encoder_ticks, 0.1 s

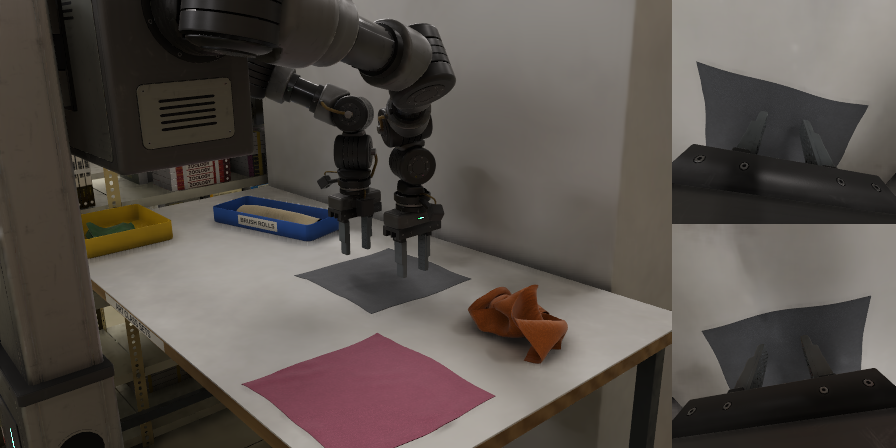R joints 78 -11 -123 48 -59 10 66, 565 -10 49, 0 0 -100, -100 1 0, 47. L joints 74 15 -104 65 -67 -7 50, 570 171 48, 0 0 -100, 100 -2 0, 46. Torso joints 857. Base. Camera -288 -893 514, 58 76 -29, 79 -61 -4
2931,1924,648,2599,1378,2161,2804,47,2885,2215,860,2783,1289,1973,2611,46,857,0,0,2048

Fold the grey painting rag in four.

2922,1919,643,2583,1384,2162,2798,47,2877,2210,857,2772,1297,1971,2607,46,857,0,0,2048
